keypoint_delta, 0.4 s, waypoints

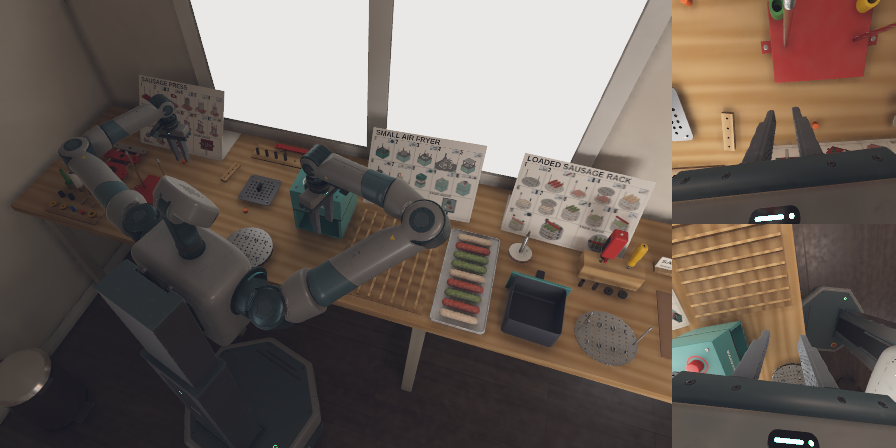R -83 1127 904, 0 100 0, -61 0 -79, 48. L -677 1323 1422, 0 100 0, -97 0 26, 28. Base. Camera 1446, -3 78 62, 100 4 0

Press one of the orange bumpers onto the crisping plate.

R500500499500500502500500502 L500500501500500498500500498 B466619518
